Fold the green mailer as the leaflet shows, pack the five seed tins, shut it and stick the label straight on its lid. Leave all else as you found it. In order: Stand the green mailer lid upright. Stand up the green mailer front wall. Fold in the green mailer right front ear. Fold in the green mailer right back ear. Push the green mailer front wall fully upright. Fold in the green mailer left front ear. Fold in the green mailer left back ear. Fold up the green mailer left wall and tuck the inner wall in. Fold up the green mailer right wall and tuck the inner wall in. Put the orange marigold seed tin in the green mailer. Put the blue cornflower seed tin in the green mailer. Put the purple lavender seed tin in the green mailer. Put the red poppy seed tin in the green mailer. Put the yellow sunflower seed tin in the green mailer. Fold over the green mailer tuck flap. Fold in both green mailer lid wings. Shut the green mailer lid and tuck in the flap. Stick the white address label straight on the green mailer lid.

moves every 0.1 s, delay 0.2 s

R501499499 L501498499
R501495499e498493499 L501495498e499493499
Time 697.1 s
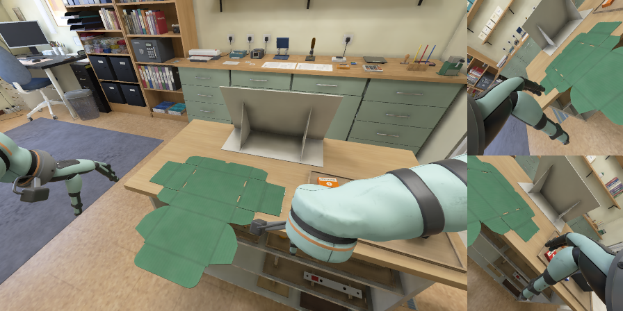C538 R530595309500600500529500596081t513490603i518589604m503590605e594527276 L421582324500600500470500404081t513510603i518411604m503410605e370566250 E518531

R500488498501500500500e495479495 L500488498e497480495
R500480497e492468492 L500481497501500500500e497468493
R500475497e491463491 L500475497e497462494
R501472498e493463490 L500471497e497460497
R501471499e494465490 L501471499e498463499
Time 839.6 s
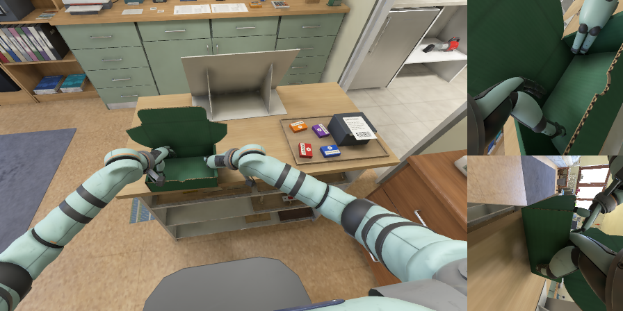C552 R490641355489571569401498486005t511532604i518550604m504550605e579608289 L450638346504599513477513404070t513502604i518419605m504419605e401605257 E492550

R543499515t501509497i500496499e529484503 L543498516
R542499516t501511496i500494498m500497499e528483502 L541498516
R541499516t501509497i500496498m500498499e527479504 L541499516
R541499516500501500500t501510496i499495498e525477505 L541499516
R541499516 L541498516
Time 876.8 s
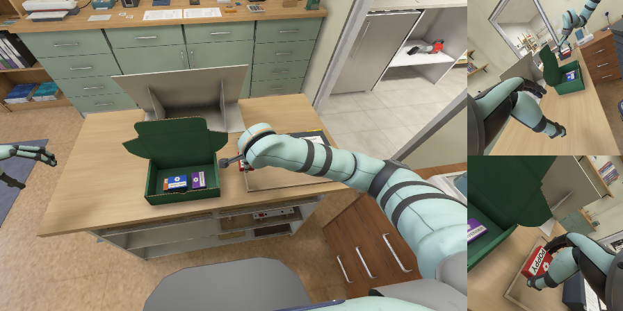C552 R505617336501600500487500599057t512505604i517574605m503575605e580591305 L383601313535593497427526436070t513502604i518419605m504419605e371575233 E492550

R443502491
R446509493
R453519496
R473530501e478500498
R491537505
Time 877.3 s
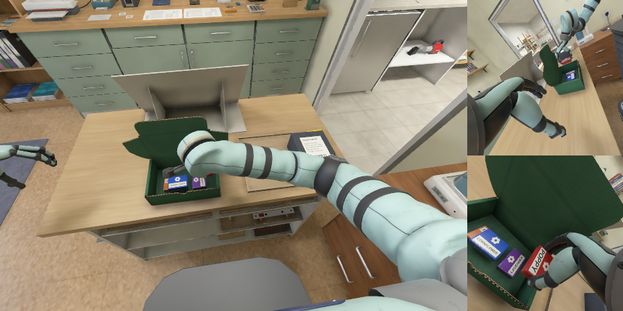C552 R476622333501600500486501599057t512505604i517574605m503575605e553593307 L383601313536593497427526436070t513502604i518419605m504419605e372575233 E492550

R500533505
R502523503
R501511501
hold
hold
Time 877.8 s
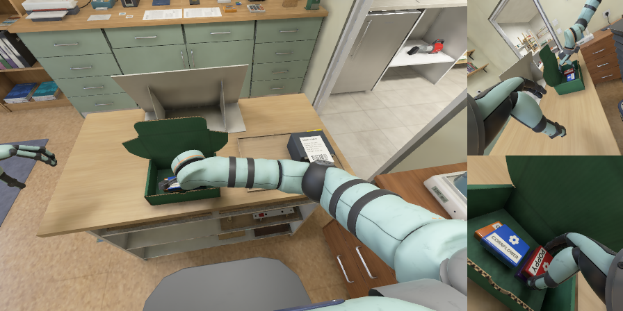C552 R473637335501600500486500599057t512505604i517574605m503575605e551594305 L383601313535593497427526436070t513502604i518419605m504419605e371575233 E492550

hold
R502498499t501516499i500490500m500495500
R502497499t500505500i500497500m500498500
Rt500499500i500501500m500501500
R501494498t500499500i500501500m500501500
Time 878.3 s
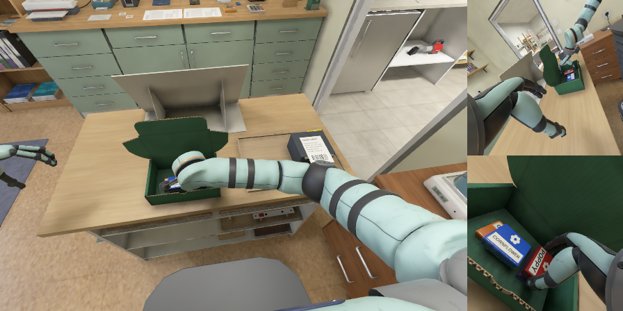C552 R473637335500600500486500599058t513505604i517575605m503575605e551595305 L383601313536593497427526436070t513502604i518419605m504419605e372575233 E492550

R501477494t500499500i500502500m500502500
R504460490t500498500i500502500m500503500e500494505
R517458488t500494500i500505500m500505500e511495505
R532464489t500495500i500504500m500504500
R546476496m500502500
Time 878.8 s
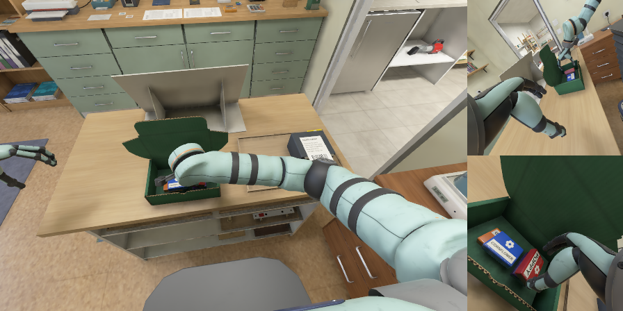C552 R476624331500600500486500599065t512501604i518578605m503579605e554593307 L383601313536593497427526436070t513502604i518419605m504419605e372575233 E492550

R556487503
R559491506
R558492507e555491493
R557493511500500500500e556486491
R556494516e555485486
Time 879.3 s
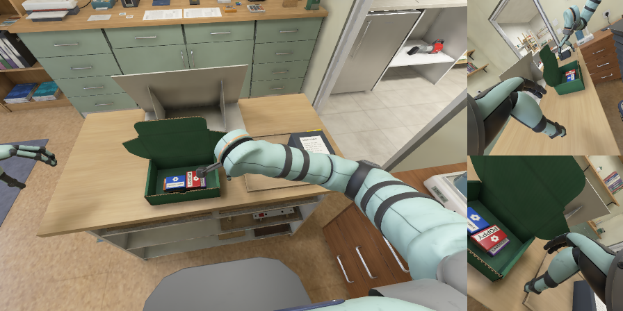C552 R504616333499600501485499599071t512497604i518581605m503581605e580592305 L383601313536593497427526436070t513502604i518419605m504419605e371575233 E492550

R554495523501499501500
R551495528
R550496530501500502500
R550496530501500502500
R550496530502500502500
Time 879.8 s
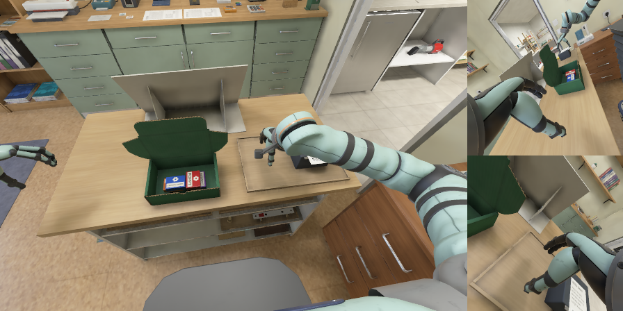C552 R532614346497600502484498599071t512497604i518581605m503581605e606583295 L383601313536593497427526436070t513502604i518419605m504419605e371575233 E492550

R549496530502500502500
R549496530502499502500
R550496530502499502500
R550496530502500502500
R549496530502500502500
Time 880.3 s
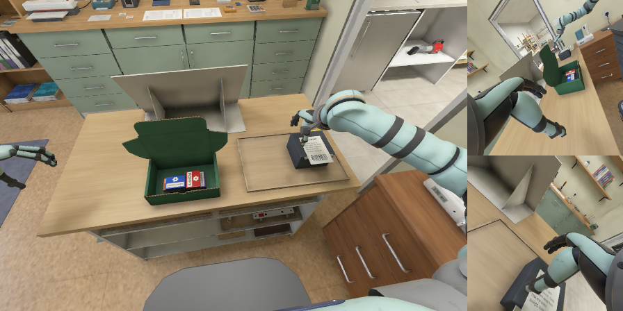C552 R559613364493600504483495598071t512497604i518581605m503581605e619574287 L383601313536593497427526436070t513502604i518419605m504419605e371575233 E492550

R549496530502500502500
R547498529502500502500
R539512526
R528527523502500501500
R512534515
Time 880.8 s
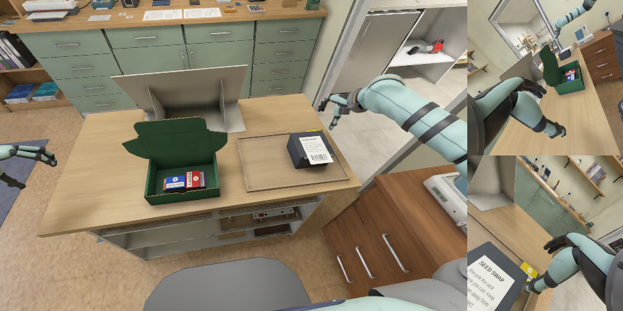C552 R584614381489599506483492598071t512497604i518581605m503581605e620572287 L383601313535593497427526436070t513502604i518419605m504419605e371575233 E492550

R500534506
R497521501
hold
hold
hold
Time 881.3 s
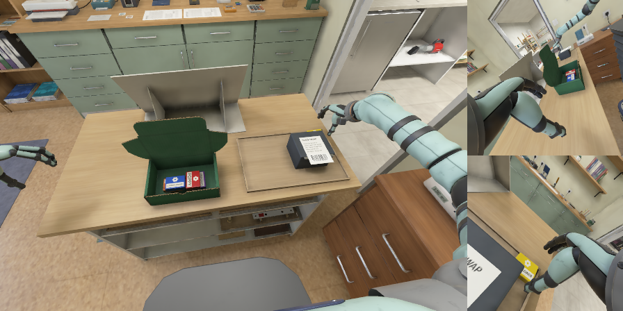C552 R587627385488599507483491598071t512497604i518581605m503581605e615579288 L383601313535593497427526436070t513502604i518419605m504419605e371575233 E492550

hold
hold
R499499499
R498499499
hold
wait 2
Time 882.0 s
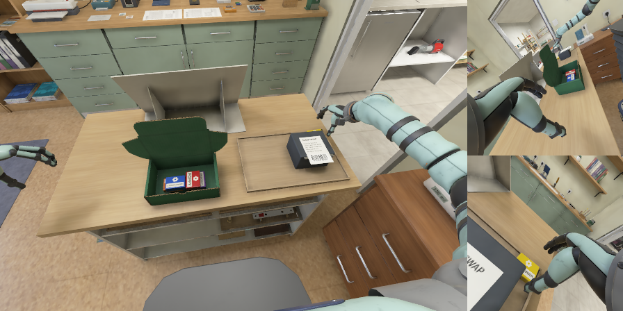C552 R586627385488599507483491598071t512497604i518581605m503581605e615579289 L383601313535593497427526436070t513502604i518419605m504419605e371575233 E492550

R500512502500499500500t500506500i500494500m500494500
R500525504t500512500i500488500m500489500
R499528504500499500500t500512500i500487500m500488500
R498524503t500512500i500488500m500488500
R499515501500500500500t500505500i500495500m500495500
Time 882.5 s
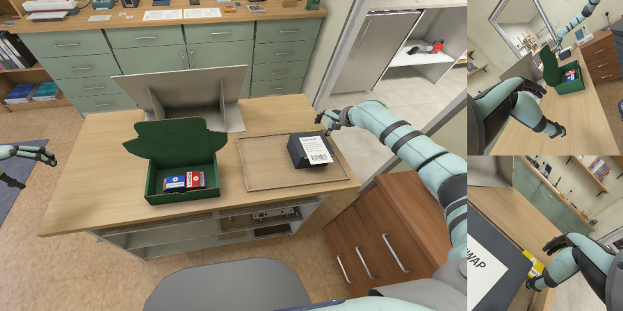C552 R586636387488599507482491598051t512507604i517570605m503572605e611583290 L383601313535593497427526436070t513502604i518419605m504419605e371575233 E492550

R500506499500500500500t500504500i500496500m500495500
R500503498t500499500i500499500m500499500
Rt501506500i500495500m500497500
Rt501508499
R501499499t501510499i500493499
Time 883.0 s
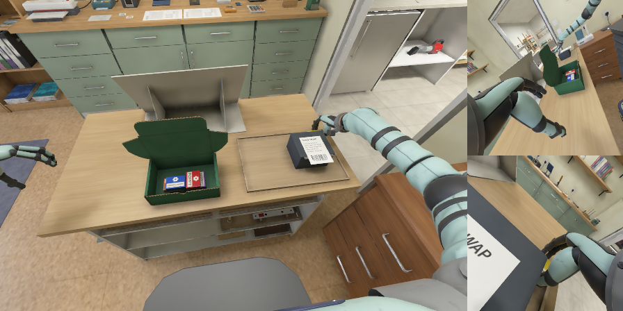C552 R585641387488599507481491598042t513511605i518565605m503566605e609585291 L383601313535593497427526436070t513502604i518419605m504419605e371575233 E492550

Rt500511499i500492499m500497500
Rt500512498i500491498m500496499
Rt500513498i500490499m500495499
Rt501515498
hold
R501495499t501517498i499489498m500495499
R502477500t501518497i499488498
R502457501
R502446500t501520496i500486497m501494498
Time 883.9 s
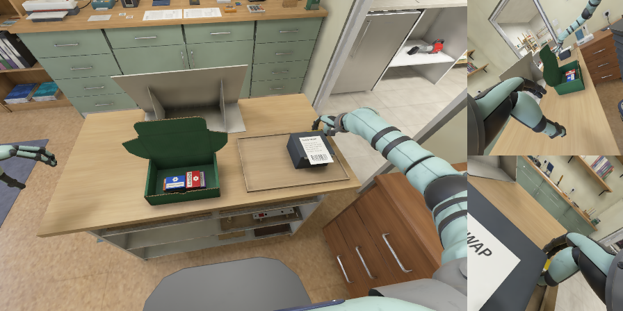C552 R585639387488599506481491598040t513512605i518564606m503565605e610584291 L383601313535593497427526436070t513502604i518419605m504419605e371575233 E492550

R498444497
R482456487
R465473476
R456487470
R452496467499501501500
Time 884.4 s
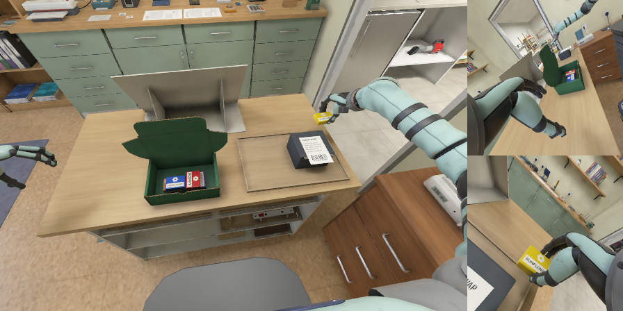C552 R580614384488599507482491598040t512512605i518564605m504565605e617573289 L383601313535593497427526436070t513502604i518419605m504419605e371575233 E492550

R451500466
R451501466
R451501466500500500500t503520496
R451500466
R451500466
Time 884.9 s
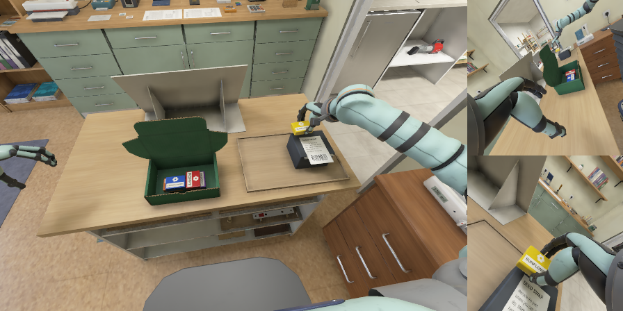C552 R554613366488599507483491598040t512512605i518564605m504565605e616577288 L383601313535593497427526436070t513502604i518419605m504419605e371575233 E492550

R451501467499501501500
R451501467
R451500467
R452500468
R451500470500500500500
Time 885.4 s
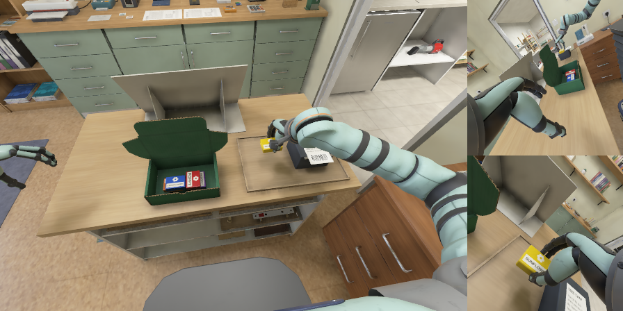C552 R527614348488599507484491598040t513512605i518564605m504565605e603588295 L383601313535593497427526436070t513502604i518419605m504419605e371575233 E492550

R448501475
R445501481
R445500486
R444500489
R443500490
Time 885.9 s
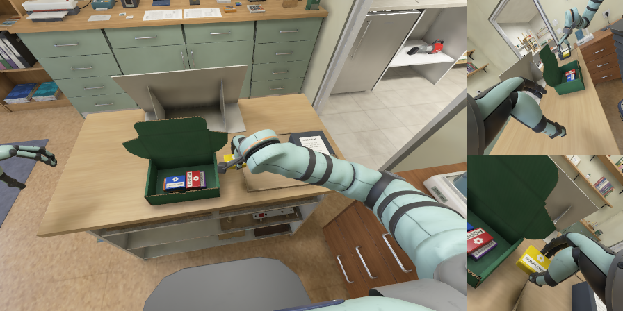C552 R498615335488599507485491598040t513512605i518564605m504565605e575598302 L383601313535593497427526436070t513502604i518419605m504419605e371575233 E492550

R444501491e444497504
R444503492e448492503
R448509493500500501500e454490500
R467522499e474493499
R487534505e493499500
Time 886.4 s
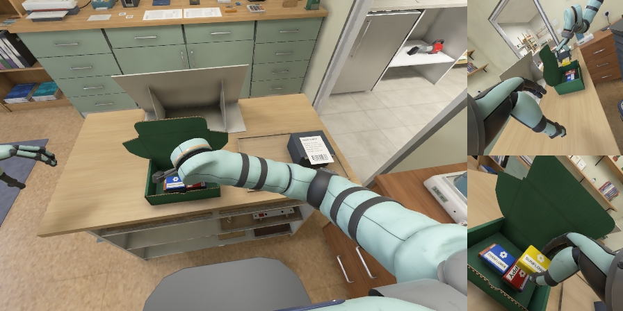C552 R466617330489599507485492598040t513512605i518564605m504565605e545596302 L383601313535593497427526436070t513502604i518419605m504419605e372574233 E492550

R498532505e501502500
R502523503e503502499
R503511501
R502503500
hold
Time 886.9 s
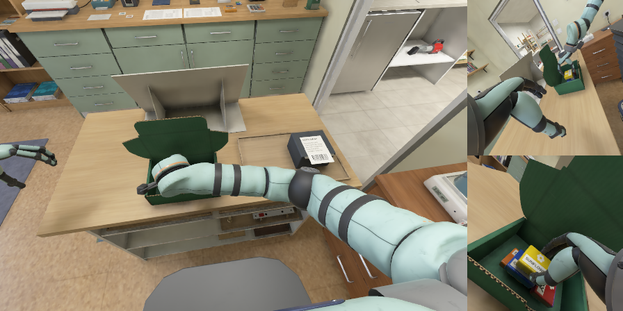C552 R460632331489599507485491598040t513512605i518564605m504565605e544597302 L383601313535593497427526436070t513502604i518419605m504419605e372574233 E492550

hold
hold
hold
R502498499
R503498499
hold
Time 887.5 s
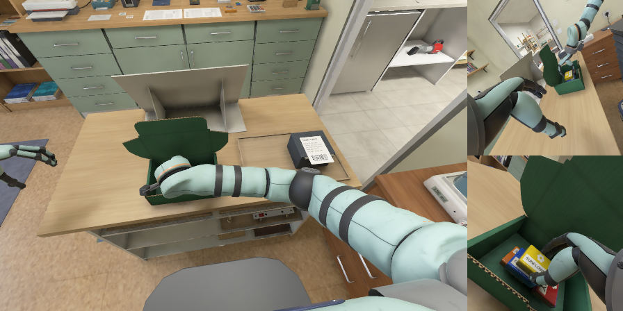C552 R460632331488599507485492598040t513512605i518564605m504565605e544597302 L383601313536593497427526436070t513502604i518419605m504419605e372575233 E492550

hold
hold
Rt501510499i499493499m500497500 L514493508497493488500t500494500i500506500m500506500
R501498499t500499500i500499500m500499500 L528489518494487475500t500488500i500512500m500512500
R501497500i500501500m500501500 L533488522492484471500t500488500i500513500m500512500e513528509
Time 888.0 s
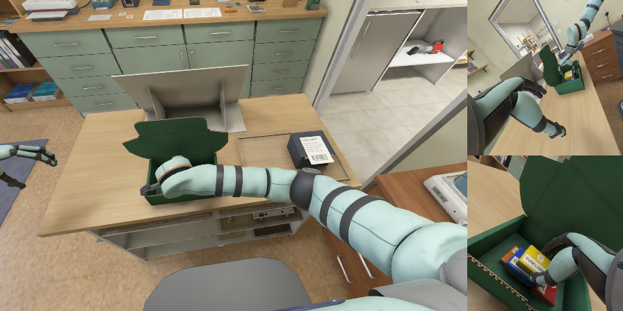C552 R460632331488599507485491598040t513512605i518564605m504565605e544597302 L386600315542590497432530433068t513501604i518421605m504420605e372576234 E492550

R502493499t500499500i500502500m500502500 L534488522492483470500t500488500i500512500m500512500e519538507
R505476495t500499500i500502500m500503500 L534488521493483469500t500489500i500511500m500512500e522540504
R510461491500499500500t500498500i500503500m500503500 L535488520493483469500t500498500i500502500m500501500e522535500
R525467491501489499500t500496500i500506500m500505500 L536488519493484469500t501489498i500508499m500503499
R541481492503478497500t500497500 L537488519493484470500t500498500i500503500m500503500
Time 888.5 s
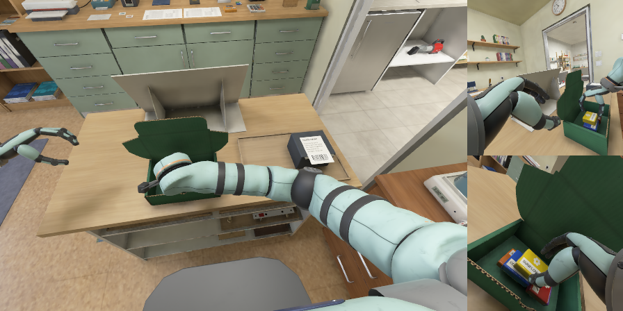C552 R462623329488599507484492598046t513509605i518567606m504568605e545597302 L405593327584553506478544413034t513484605i518438605m504438605e381593236 E492550

R552492495503471496500 L542491520494486476500t500497500
R555497497502467496500 L547493519496490483500t500496500i500503500m500501500
R552501498502466495500 L550496516498495491500t501484496i500510497m500504498
R545505498502468496500e563472497 L551497513500498497500t500498500i500502500m500501500
R529514500501480498500 L543498508t499505501i500496501
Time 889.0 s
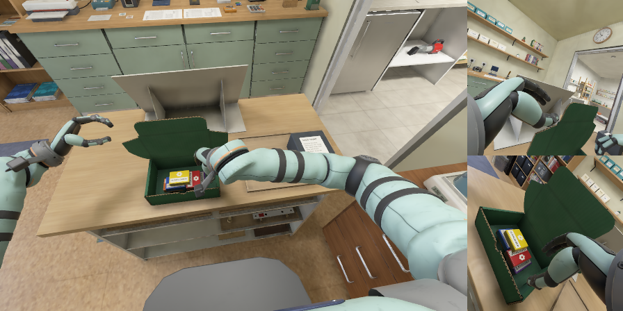C552 R487619327491599507436489576053t513506605i518572606m504572605e580589307 L428589339596520521512537408021t513476604i518445604m504440604e392605237 E492550

R513521503 L532499504
R504515502 L517499501
L506498500
L501498499
hold
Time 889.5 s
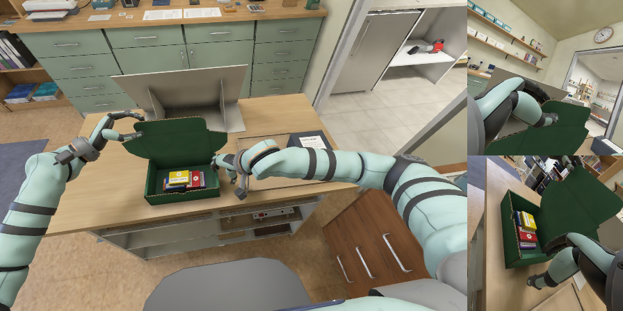C552 R495626328492599506423490563053t513506605i518572606m504572605e591587304 L442589342596519522513537408027t512480604i518441605m504441605e395607241 E492550

R501499499 Lt500497500i500503500m500502500
R500502499 Lt500494500i500505500m500505500
R499506499501501500500 Li500505500
R500507499 L500498500t500495500i500506500m500505500
R500506499 Lt500496500i500506500m500505500
Lt500496500i500506500m500505500
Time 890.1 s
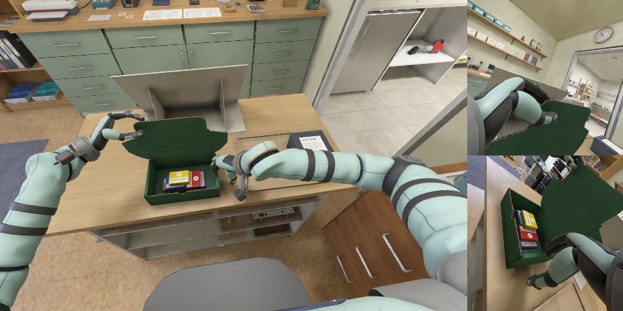C552 R495628328492599507424489564053t513506605i518572606m504572605e590588303 L442589342596519522513537408017t512475604i518446605m504445605e395607241 E492550

R501501498 Lt500496500i500506500m499505500
Rm500501501 Lt500496500i500506500m499505500
Lt500495500i500506500m500505500
Lt500495500i500505499m500505500
Rt500501500 Lt500499500i500503499
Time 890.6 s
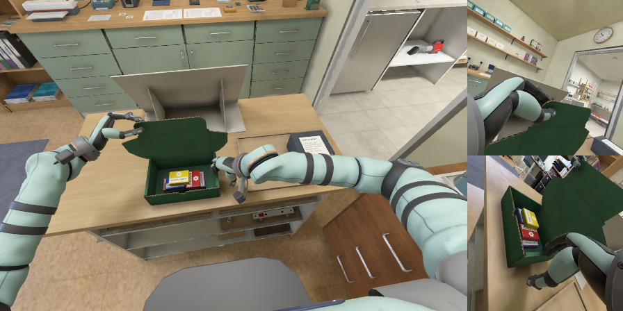C552 R495629329491599508424489564053t513506605i518572606m504572605e590589303 L442589342596519522513537408004t513470605i518454606m503453605e395607241 E492550

Rm500501501 Lt501489495i499509496m500502498
Lt502478490i498516493m501505497
Lt504471485i498521490m501507496
L500498498t503473486
L501499494498500500500t503473486i497521489
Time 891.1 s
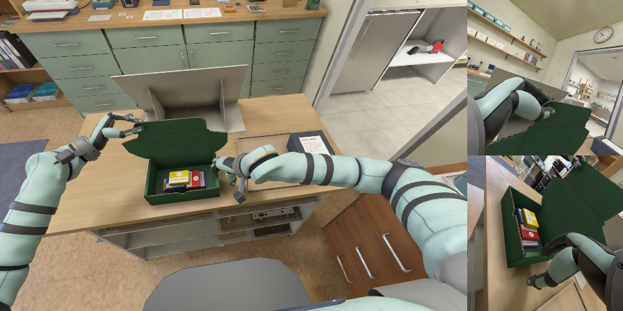C552 R495629328491599508424488564053t513507605i518572606m503572605e590589303 L442589342596519522513537408000t513467604i519456606m504458604e395607241 E492550

Rm500501502 L502500490
L502501487505500501500
L502502485512499503500
L502503485519499506500
L502505486524498507500
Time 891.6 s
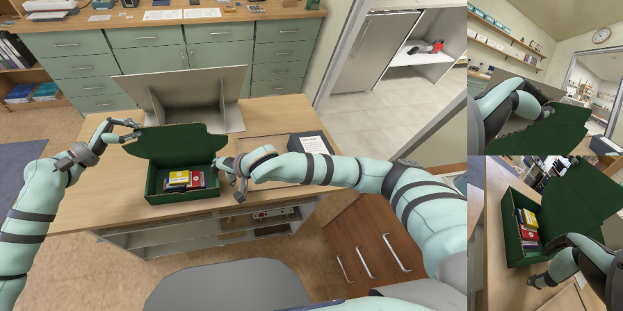C552 R495629329491599508424488564053t513507605i518572606m503572606e590589303 L443590337595520524514543411000t513467604i517457606m504458604e398610236 E492550

R500502500 L502508489528497507500
Rm500501500 L501510492531497508500
L501513496532497508500
L500515501531497507500t498476488i498524488
L499515507529497506500t494480489i498526486m500505496
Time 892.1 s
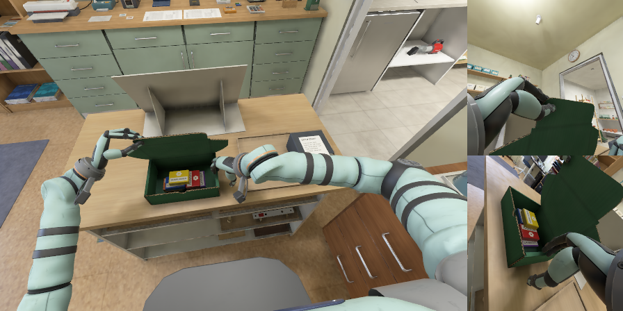C552 R494629329491599508424488564053t513507605i518572606m503573605e590589304 L443593332590516539508584447000t519463603i517454607m504459603e419622236 E492550

L499516511526497505500t491483491i498526488
L499518514521497504500t494482489i498525488m500504497
Rm501498501 L498519516517496504500
Rm501497500 L498518518514497503500
Rm501497500 L499515517511499502500
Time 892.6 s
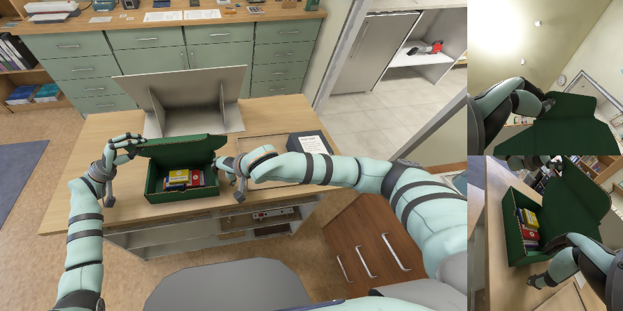C552 R494629329491599508424488564054t513507605i518572606m503574606e590589304 L442599337587503550502600491000t524458601i518450607m505452605e427622249 E492550

L499511514507501502500
L500508510504501502500t496480489i497526488m499517493
L501505505
L501504502t500478488i497525489m501518492
hold
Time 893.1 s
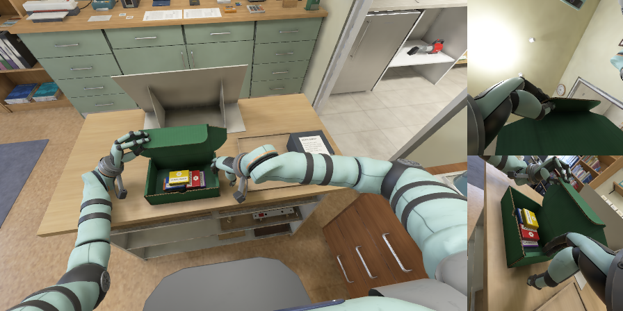C552 R494629329491599508424488564053t513507605i518572606m504572605e590589303 L442603342586497551500600507000t517462602i518452607m500447607e427618257 E492550

Lt503477487i497523490m504519491
hold
Lt503476486
Rm500500501
Rt500501500i500499500m500499501 L501501500t504480489i497518493m495515493
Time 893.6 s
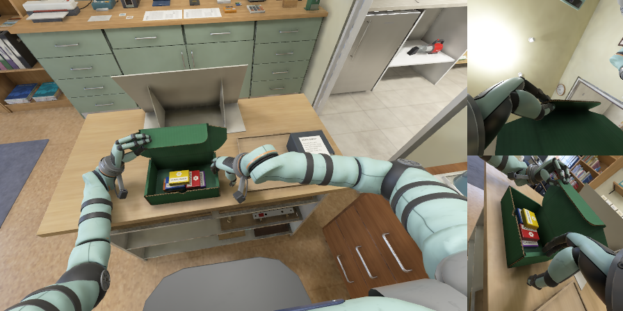C552 R494629329491599508424488564053t513507605i518572606m504572605e590589303 L442603342586497551500600506000t517463603i519453607m509449607e427618257 E492550

Rt500504500i500498500 L502498495496500500500t501492497i499507498m498506498
Rt500510500i499494500m500496500 L502495489492500500500t499500500i499499500m501500500
Rt500516498i499490499m500494499 L503492484488501499500t499501500m502499500
Rt499498500i500501500m500499500 L503490482484502498500t500501499i499498500m501498499
L503488484480503497500t500502499i500496500m501498499
Ri500503500m500503501 L503487488478503496500t499506500i499492500m500495499
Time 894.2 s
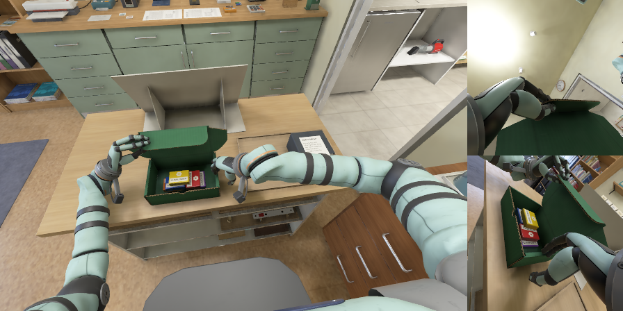C552 R494629329491599508424488564037t513518604i517569605m504567605e590589303 L442601336586503550501600492002t517465603i519452607m510448607e428622246 E492550

L501488493478502496500t497515501i500488497m497491499
Rm500501500 L499489497481502496500t496518501i499483497m496491499
L491492498489501497500t497520501i499482497m497489499
R500500500 L481497496t498514501m497488500
R500494500 L468498491m497492500
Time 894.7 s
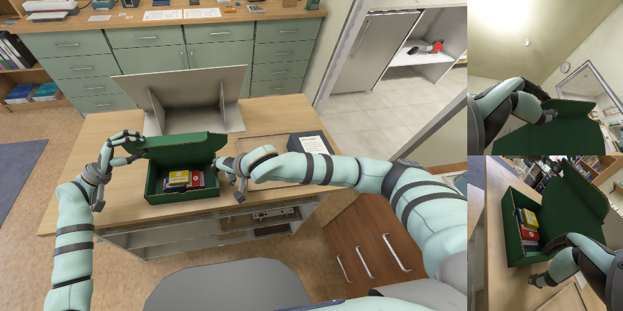C552 R494629329491599507424489564049t512509605i517570605m504570605e590589303 L442596332589515543506590456029t515480604i518440605m507438605e422622236 E492550

R501485499 L458496486501501501500t499504500m498497500
R504469497 L467496489507502511500
R509457496500498500500i500499500 L483497495514504522500
R510463500505489501500 L492497500517505527500
R508476505510478502500 L495498502517505528500
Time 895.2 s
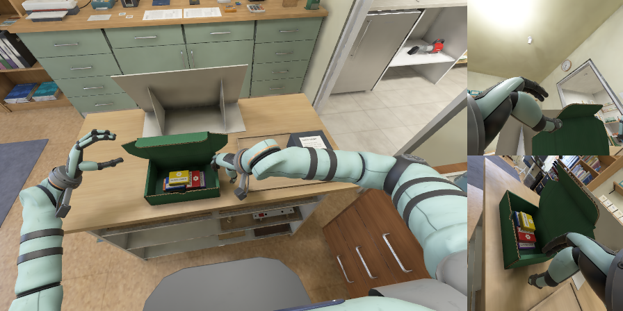C552 R496620328492599507424489563050t512509605i518571605m504571605e593582306 L426595327588522542495592461049t513492605i518430605m504429605e410618236 E492550

R506485508513471503500 L496499503517505529500
R506488510514468503500 L496499503517506529500
R506489511514468503500 L496499503516508527500
R505489512515468504500 L496499504516511525500
R506489514515468504500 L497499504515516524500
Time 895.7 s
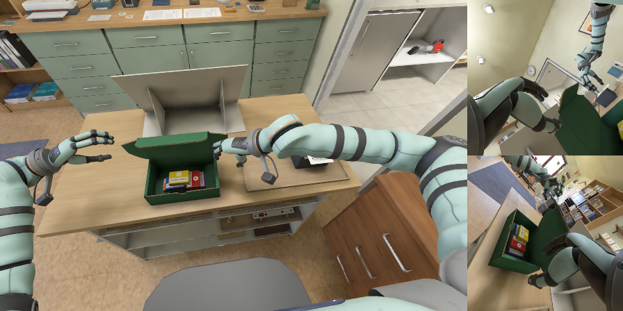C552 R499609332481596521404477518049t512508605i518570605m504571605e602569306 L422596329572552546444583494050t513492604i518430605m504429605e399609245 E492550

R506489516515468503500 L497499505514519523500
R505489516515468504500 L498500505514520523500
R505490514514468504500 L499500505513521523500
R504492512515468504500 L500500505513521522500
R502495511515469504500 L502503505513520521500
